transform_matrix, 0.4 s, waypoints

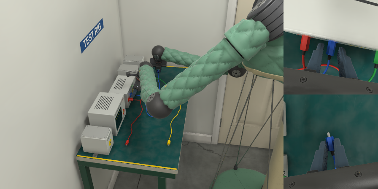R 773 -288 843, 19 -37 -91, -90 -44 0, 14. L 798 32 841, 39 10 -91, 24 -97 0, 28. Base. Camera 23 1317 1878, 40 -72 -57, -89 -46 -5
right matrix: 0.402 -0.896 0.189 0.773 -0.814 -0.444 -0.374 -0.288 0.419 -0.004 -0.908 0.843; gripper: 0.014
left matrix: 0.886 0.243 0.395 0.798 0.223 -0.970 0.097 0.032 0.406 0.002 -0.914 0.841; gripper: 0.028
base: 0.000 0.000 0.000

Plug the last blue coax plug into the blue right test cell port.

right matrix: 0.627 -0.724 0.289 0.786 -0.657 -0.690 -0.303 -0.300 0.419 0.000 -0.908 0.859; gripper: 0.000
left matrix: 0.882 0.258 0.394 0.779 0.236 -0.966 0.103 0.031 0.407 0.002 -0.913 0.866
